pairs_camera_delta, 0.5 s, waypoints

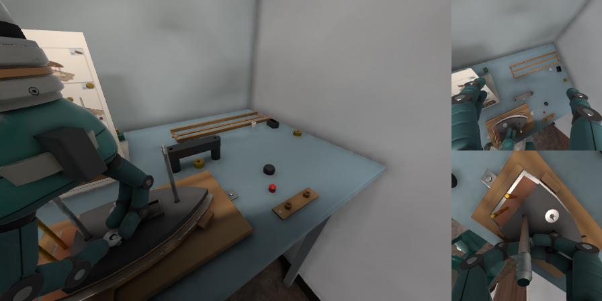R -122 98 163, 5 85 52, 26 -52 82, 9, tips 0 -13 130, 12 16 131, -12 11 131. L -122 -323 183, 9 47 88, 98 -19 0, 126, tips 0 75 145, 12 -74 147, -12 -74 147. Base. Head -8 32. Camera 225, 0 -85 -53

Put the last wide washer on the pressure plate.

R: position x=+0 y=+5 z=+3 rotation rx=+0.0 ry=+0.0 rz=+0.1 grip=-3 thumb thumb_x=+0 thumb_y=+1 thumb_z=-1 index index_x=+0 index_y=-2 index_z=-1 middle middle_x=+0 middle_y=-2 middle_z=-2 | L: position x=+0 y=+0 z=+0 | base forward=+0 left=+0 turn_left=+0.0 | head pan=-0.1 tilt=-0.1
